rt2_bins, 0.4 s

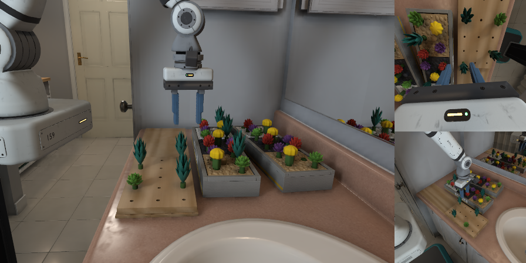R 496 9 144, 0 0 -100, -96 -29 0, 44. Base. Camera 577 -630 302, -8 96 -28, 100 9 2

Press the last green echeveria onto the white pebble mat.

0 86 70 118 129 128 130 153 128 128 128
